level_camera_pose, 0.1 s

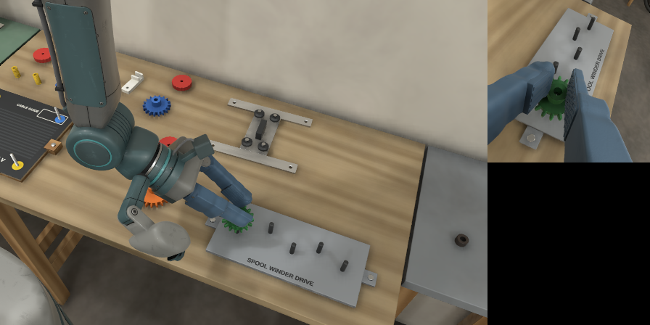R 23 609 377, 79 60 -13, -16 1 -99, 17. Camera 685, 3 78 62, 100 -4 0
R506652344579560487484501401017

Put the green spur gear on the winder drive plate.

R506653344579560488484501401000
